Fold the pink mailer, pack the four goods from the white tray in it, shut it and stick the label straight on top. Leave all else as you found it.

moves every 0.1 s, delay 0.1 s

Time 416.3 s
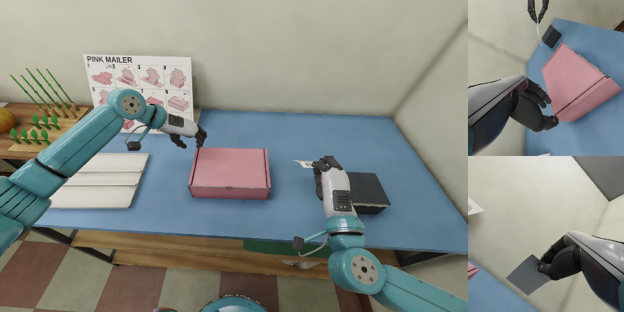C550 R546597324505547588502412547000t515542623i520552625m505552625e611593234 L462612357501597526401505486030t515475625i521431625m504430625e400578285 E500550

R449499528e452528532
R448500525500498500500e452522531
R446502520e450518525
R445504514e448514521
R444504511e449510518
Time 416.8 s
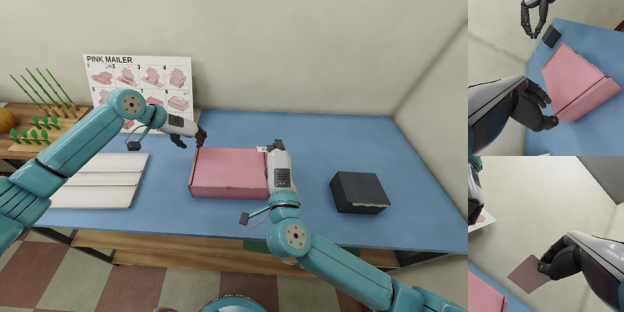C550 R519597337504547588502412547000t515542623i520552625m505552625e584609248 L462612357501597526401505486030t515475625i521431625m504430625e400578285 E500550

R444505510e452504521
R445505510e453499521
R459503507
R481502503
hold
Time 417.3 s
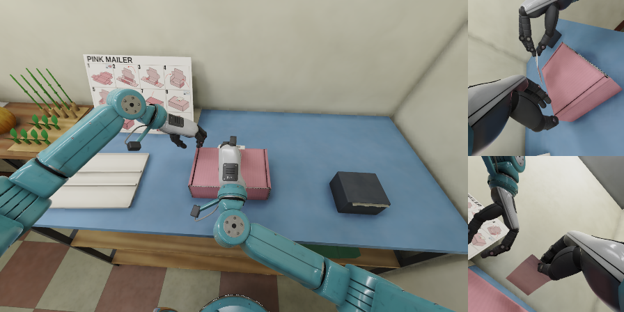C550 R493600341504547588502411547000t515542623i520552625m505552625e559611258 L462612357501597526401505486030t515475625i521431625m504430625e400578285 E500550

R501500500
R501500500500499501500
R500506500 L511501500
R501516500 L528502499
R501519500 L540503499
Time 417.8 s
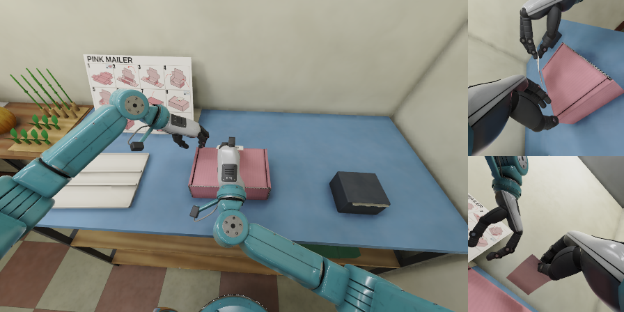C550 R493601341503547588502412547000t515542623i520552625m505552625e558611258 L466613357501597526401505486030t515475625i521431625m504430625e401578285 E500550

R501516499 L543504499
R500514496 L544506498
R499514492 L544506497
R499516489 L538508497
R500518488 L529511496
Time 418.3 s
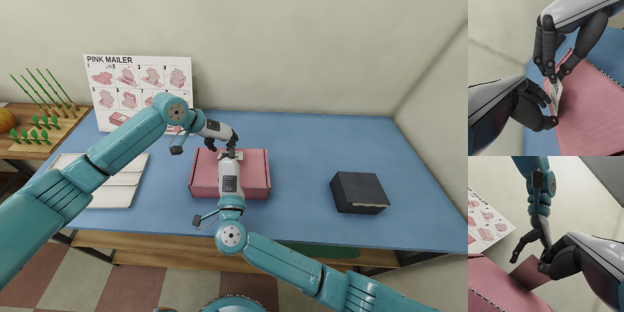C550 R493610339503547588502412547000t515542623i520552625m505552625e559612255 L489615356501597526401505486030t515475625i521431625m504430625e415580291 E500550

R500519489 L517513496
R499518491 L507514496
R500513494e501501499 L501513498
L500512499
L500508500
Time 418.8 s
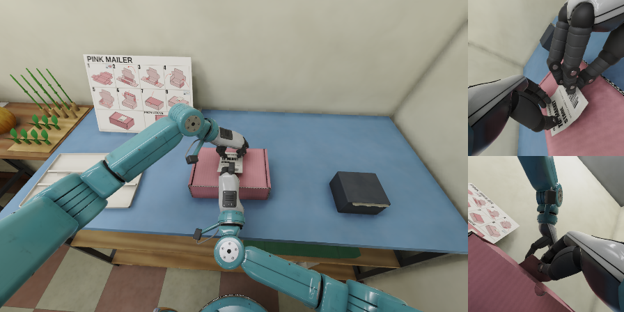C549 R493618334503546589502411546000t515542623i520552625m505552625e559613252 L495621354501597526401505486030t515476625i521431625m504430625e421583291 E500550

R500500500
hold
hold
Rt503518492i500485493m500493496
Rt501505498i500496498m500498499
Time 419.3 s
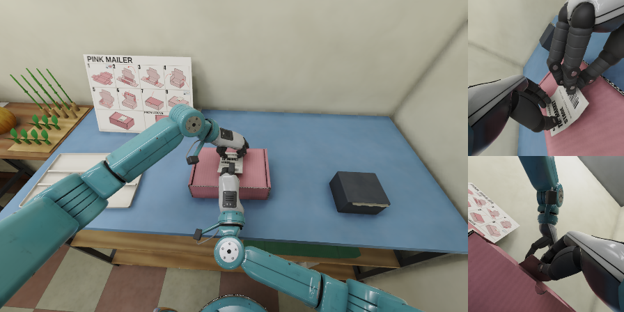C549 R493619335503547588502411546000t516542623i520551625m505552625e559612252 L495622354501597526401504486030t515476624i521431625m504430625e421583291 E500550

Rt500499500i498501500m500501500 Lt501500500
Rt499499500i496502500m500502500
Rt500499500i499502500m500502500
Rt500498500i499503500m500503500
R500500501t500493500i499507500m500506500
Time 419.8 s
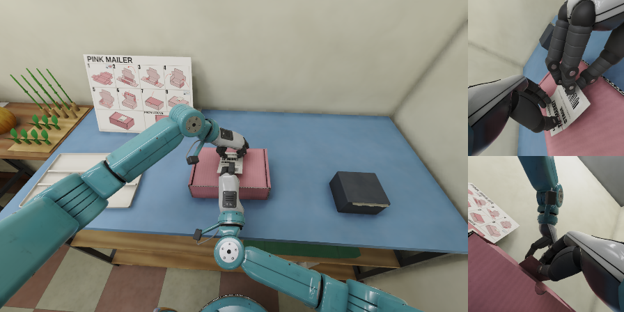C549 R493618334503547588502412547000t516540624i521554625m505554625e559613252 L495622354500596526401504486030t515476624i521431625m504430625e421583291 E500550

Rt499488500i500510500m500509500
Rt499488500
Rt499490500
R500499500m499502500 Lt502500500
R500498500
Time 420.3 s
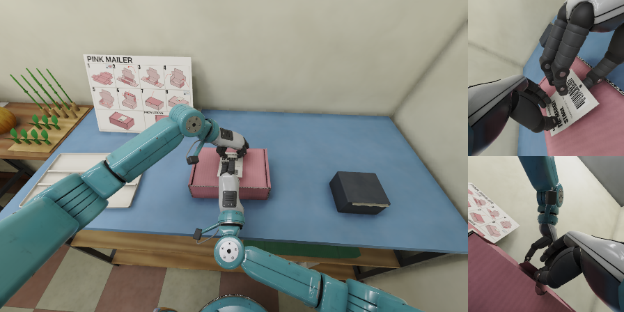C549 R493618335503547588502411547023t515525624i520564625m505564625e559612252 L495622354500597526401504486030t515476624i521431625m504430625e421583291 E500550

R500498500i501500500
R500497499t500500501 Lt502500501
R500497499t500502500 Lt501498500i500501500m500501500
R500497499t500503500 L499507500t501493499i500504499m500503499
R500498499t500503500 Lt501500500i500500501m500501500
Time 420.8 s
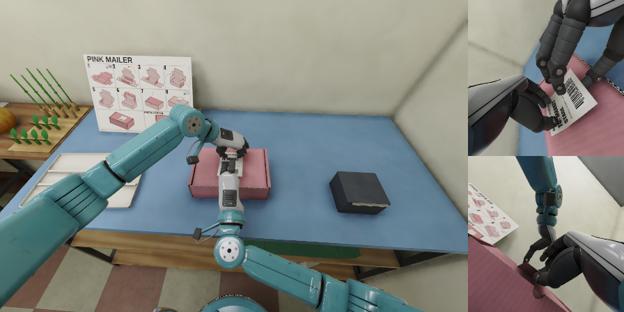C549 R493617335503547588502411546025t515525624i521564625m504564625e559612252 L495622354500596526401504486029t515476624i521431625m504431625e421583291 E500550

Rt499503500 Lm500499500
R500499498t500503500
R500499497t500503500 Li500496501
R500499496 Lt501500501
R500499495 Li501495500
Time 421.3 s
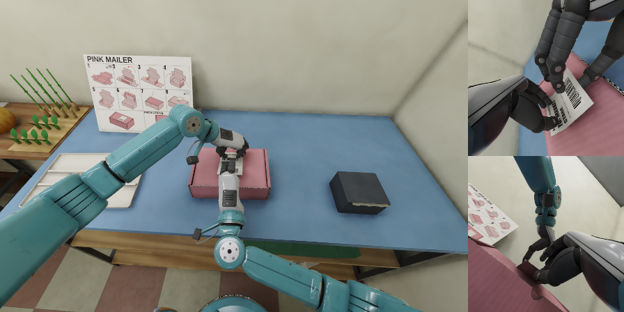C549 R493616334503547588502411546021t515528625i521564625m504564625e559613252 L495622354501596526401505486028t515476624i521434625m504431625e421583291 E500550

R499498494t499502499 Li501495500
R499498492
R499498491 Li500501500
R500498491
R500499492 Lt500502501
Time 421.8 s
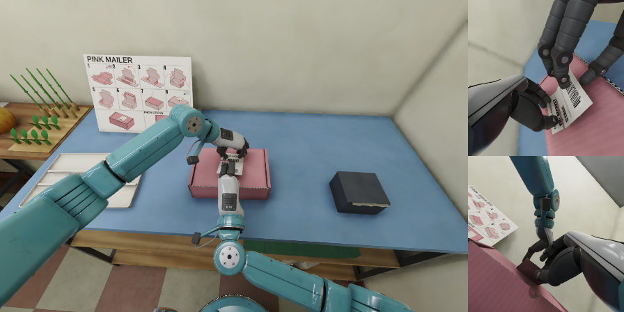C549 R493616331503546589502411546020t515529624i521564625m504564625e560613251 L495622354501596526401504486029t515474624i522429625m504431625e421583291 E500550

hold
R500501500 Lt500503500
Rt500499500
hold
Lt501504501
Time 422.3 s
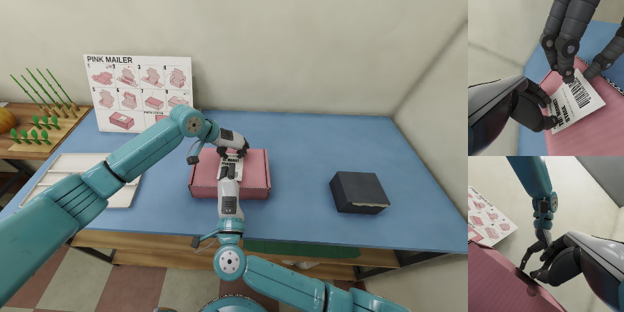C549 R493615329503547588502411547020t515529624i521564625m504564625e560613249 L495622354501596526401504486029t515475624i521431625m504431625e421583291 E500550

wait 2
R499501502
Lt501504501
R500500501
hold
Lt501505501
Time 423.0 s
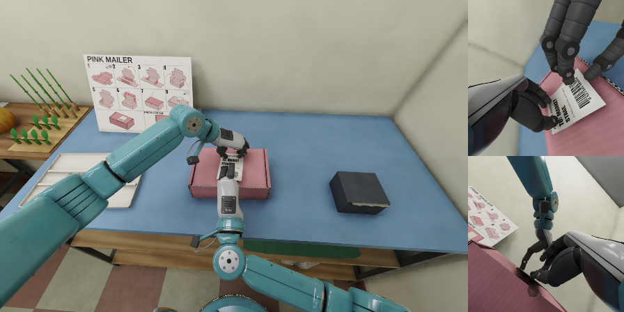C549 R493615329503547588502411546020t515529624i521564625m504564625e560613249 L495622354501596526401505486029t515475624i521431625m504431625e421583291 E500550

R512498500499500500500 L498502500
R530492499498500500500 L498496500
R542488505496501500500e538495498 L498492491
R544486514495502500500e535493504 L499492476t500501500
R544486520494503500500e530492506 L499500475500499500500t499498500
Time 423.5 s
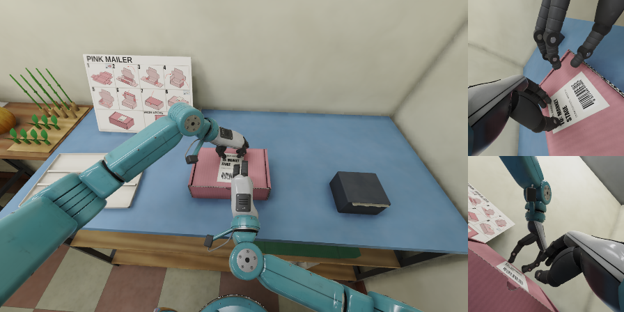C550 R503613330503550587502413550020t515529624i521564625m504564625e570613247 L495620352501597526401504486033t516479625i521431625m504431625e420583290 E500550

R543487522493504500500e527491506 L499508486t499497499
R544487523493504500500e526489508 L500510496
R544487522493504501500e527487508 L500509499
R532490516495503501500 L500506500
R514495507
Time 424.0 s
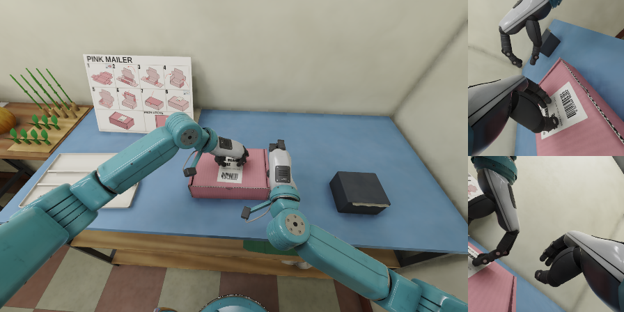C550 R527606341508560579506420560020t515529624i521564625m504564625e586607252 L495622346501597526401505485031t515476624i521431625m504431625e416586287 E500550

L500501499t501499501
L500494498
L500491488
R500500500 L499493472
L498501471
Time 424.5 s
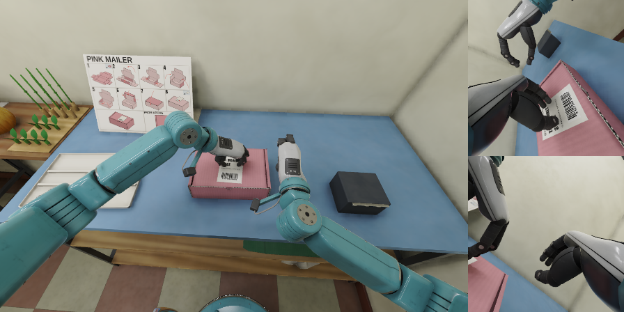C550 R531604343508562578507421561020t515529624i521564625m504564625e588606252 L495620343500597526401504485030t515476625i521431625m504431625e415586286 E500550

L499507484
L500510496
L501509500
L500506500
Lt500500499
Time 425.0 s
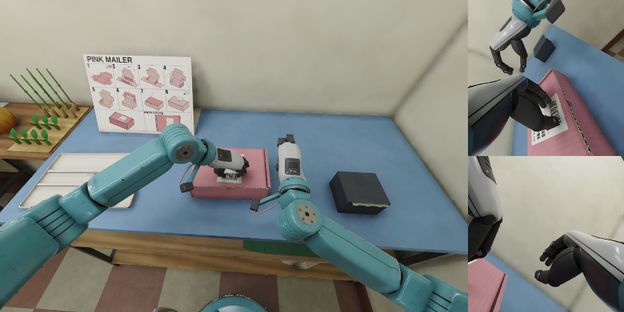C549 R531604343509562578507421561020t515529624i521564625m504564625e588606252 L494622336501597526401505485030t515476625i521431625m504431625e412589283 E500550

hold
hold
hold
Rt500499500i500502500m500502500 L500503501t501501500i500498500m500498500
Rt500493500i500507500m500507500 L500494501t502507500i499491500m500493500
Rt500488500i500513500m500512500 L497484501t502512500i499487500m500491500
